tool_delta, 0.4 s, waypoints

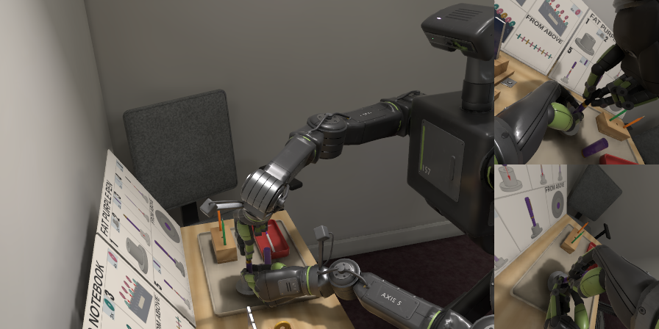R -43 616 923, -1 100 0, -24 0 97, 3, tips 15 34 124, 24 51 125, 6 53 125, -10 41 57, -21 41 52. L -37 666 922, -53 27 81, 84 0 54, 0, tips 15 -39 123, 16 -60 124, 7 -45 63, -10 -43 56, -22 -42 51. Base. Camera 723, -3 41 91, 100 7 0

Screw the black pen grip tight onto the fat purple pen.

R500500500501500474497i500500500m500500500r500500500l500500500 L500501501500500500500t506464479i512549464m500500500r500500500l500500500 B500500500
